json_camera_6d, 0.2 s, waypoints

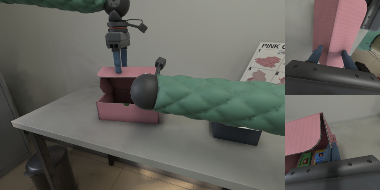R 55 -16 557, 19 -4 98, 98 5 -19, 2. L -78 -104 555, 3 92 39, -20 39 -90, 60. Base. Camera 321, -3 -92 -39
{"right": {"position": [0.055, -0.016, 0.557], "rotation": [0.042, -0.998, -0.050, 0.981, 0.051, -0.189], "gripper": 0.002}, "left": {"position": [-0.078, -0.104, 0.555], "rotation": [0.980, 0.050, -0.194, -0.198, 0.390, -0.899], "gripper": 0.060}, "base": [0.000, 0.000, 0.000]}

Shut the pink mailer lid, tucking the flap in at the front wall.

{"right": {"position": [0.055, -0.017, 0.557], "rotation": [0.046, -0.998, -0.036, 0.979, 0.053, -0.196], "gripper": 0.000}, "left": {"position": [-0.076, -0.085, 0.571], "rotation": [0.980, 0.053, -0.194, -0.199, 0.390, -0.899], "gripper": 0.060}, "base": [0.000, 0.000, 0.000]}
